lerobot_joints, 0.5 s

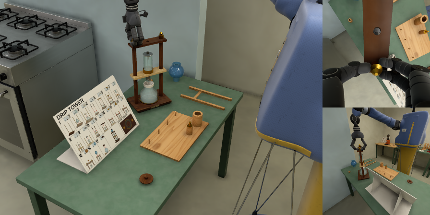R joints 112 27 -118 81 -76 22 -3, 898 -210 391, -1 0 -100, -81 58 1, 15, tips 0 -22 158, 15 15 159, -15 16 159. Torso joints 747. Base. Camera 12 1191 1136, 38 -73 -57, -89 -46 0
{"j1.pos": 112.2, "j2.pos": 27.3, "j3.pos": -118.1, "j4.pos": 81.2, "j5.pos": -76.0, "j6.pos": 22.2, "j7.pos": -2.7, "grip.pos": 10, "thumb_x.pos": 0.0, "thumb_y.pos": -22.1, "thumb_z.pos": 158.2, "index_x.pos": 15.2, "index_y.pos": 14.8, "index_z.pos": 159.4, "middle_x.pos": -15.2, "middle_y.pos": 16.2, "middle_z.pos": 159.1, "t1.pos": 747.5, "forward.pos": 0.0, "left.pos": 0.0, "turn_left.pos": 0.0}

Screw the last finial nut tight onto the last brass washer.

{"j1.pos": 108.3, "j2.pos": 28.7, "j3.pos": -110.6, "j4.pos": 80.1, "j5.pos": -81.7, "j6.pos": 18.1, "j7.pos": 52.4, "grip.pos": 0, "thumb_x.pos": 0.0, "thumb_y.pos": -15.1, "thumb_z.pos": 155.0, "index_x.pos": 15.2, "index_y.pos": 10.3, "index_z.pos": 156.8, "middle_x.pos": -15.2, "middle_y.pos": 12.2, "middle_z.pos": 157.0, "t1.pos": 746.9, "forward.pos": -0.1, "left.pos": 0.0, "turn_left.pos": 0.0}
